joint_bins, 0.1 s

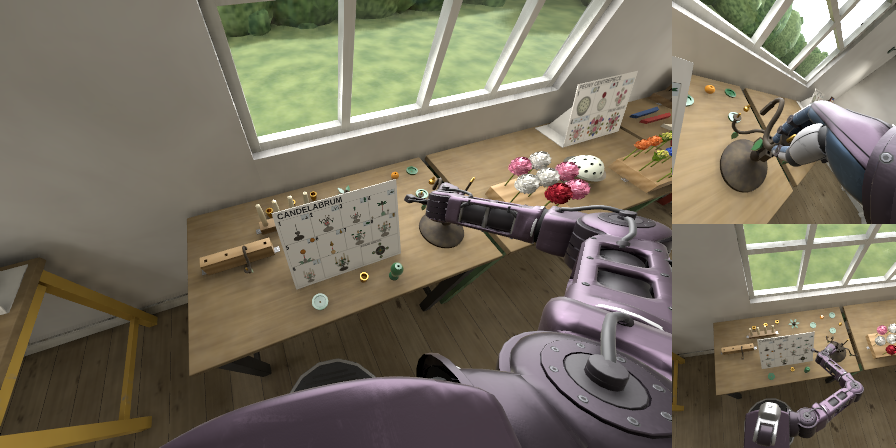R joints 56 63 -88 94 12 -68 106, 520 -409 280, 19 -21 -96, 68 -68 29, 2, tips 13 33 104, 20 48 105, 6 47 105, -9 36 47, -19 36 43. Torso joints 929. Base. Camera 122 -18 840, 56 -11 -82, -19 -98 0

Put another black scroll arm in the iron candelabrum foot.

120 129 128 119 123 137 136 0 128 128 128 128 128 128 128 128 128 128 128 128 128 128 128 128 128 128 128
